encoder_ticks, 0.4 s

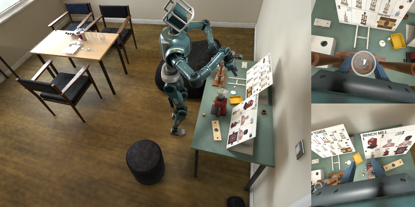R joints 105 66 -89 116 77 -86 -120, 489 -301 1183, 49 -8 -87, -16 -99 0, 45. L joints 72 37 -98 116 38 -68 -106, 460 77 948, 50 -16 -85, -30 -96 0, 55. Torso joints 491. Base. Camera 149 -1460 2224, -17 63 -76, 99 11 -13
3248,2797,1035,3372,2920,1074,679,45,2871,2466,934,3367,2482,1271,837,55,491,0,0,2048

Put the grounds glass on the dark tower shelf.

3248,2797,1034,3372,2920,1074,679,45,2868,2465,932,3366,2478,1272,839,45,491,0,0,2048
